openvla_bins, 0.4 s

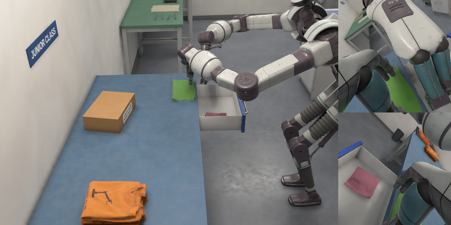R 218 -217 2330, -13 86 49, -3 49 -87, 84, tips 22 6 153, 30 110 154, 6 110 154. L 136 -216 2333, 5 86 51, -5 51 -86, 84, tips 21 -6 153, 30 -110 154, 6 -110 154. Base. Camera 1892, -4 -86 -51

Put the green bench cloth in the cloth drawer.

83 137 140 129 132 131 181 128 128 128 128 128 128 128 128 128 82 136 142 129 133 131 180 128 128 128 128 128 128 128 128 128 128 128 128
